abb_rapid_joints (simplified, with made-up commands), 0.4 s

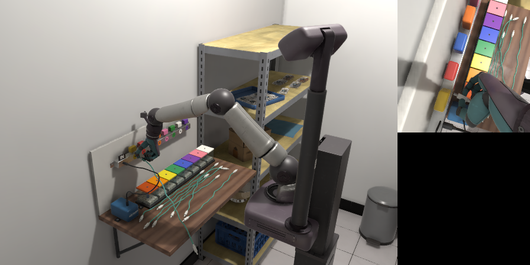R joints -17 46 -18 68 19 54 106, 708 110 1066, 38 62 -69, -11 -71 -70, 1, tips 19 33 107, 19 53 108, 6 45 62, -10 43 56, -22 42 51. Torso joints 760. Base. Camera -329 1153 1854, 51 -76 -41, -83 -56 0
MoveAbsJ [-16.9,46.0,-18.2,68.2,19.5,54.0,105.6], v10, fine, tool0;
g_MoveTo 1.4;
Set_thumb [19.3,32.7,107.5];
Set_index [19.2,53.2,107.8];
Set_middle [6.3,45.1,62.3];
Set_ring [-9.9,43.4,55.7];
Set_little [-21.8,41.9,50.7];
Set_torso [759.5];
Set_base [0.0,0.0,0.0];

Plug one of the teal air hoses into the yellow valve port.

MoveAbsJ [-16.3,48.0,-18.1,64.9,19.5,56.0,106.0], v40, fine, tool0;
g_MoveTo 0.0;
Set_thumb [19.1,39.3,104.0];
Set_index [21.1,43.1,100.8];
Set_middle [6.3,44.4,63.0];
Set_ring [-9.9,43.7,55.6];
Set_little [-21.4,41.9,50.8];
Set_base [-0.5,0.0,0.0];
